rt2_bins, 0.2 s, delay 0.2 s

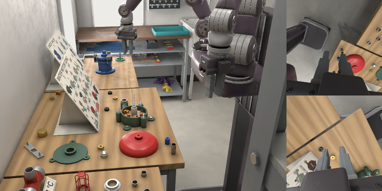R 429 -357 1092, -4 -8 -100, -92 39 0, 23. L 205 354 1161, 1 0 -100, 97 24 1, 23. Base. Camera 520 1151 1545, -10 -90 -43, -99 12 -1

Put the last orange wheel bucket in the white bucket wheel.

0 130 127 128 128 128 127 192 128 128 128 128 128 128 192 128 128 128
